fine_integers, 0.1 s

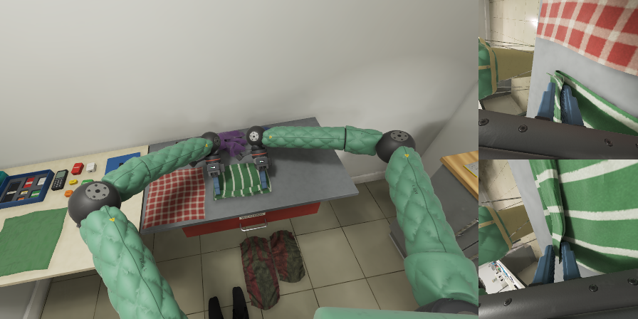R 705 -59 786, -70 10 -71, 70 -11 -70, 13. L 740 134 786, -70 11 -71, 70 -10 -71, 11. Base. Camera 145 148 1645, 64 -13 -75, -28 -96 -7
70454,-5878,78627,-18741,-16117,6721,1263,73969,13410,78609,-18633,-16113,6645,1138,0,0,0

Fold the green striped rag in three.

70488,-5957,78968,-18703,-16097,6718,1358,74083,13393,78849,-18590,-16088,6641,1359,0,6,0
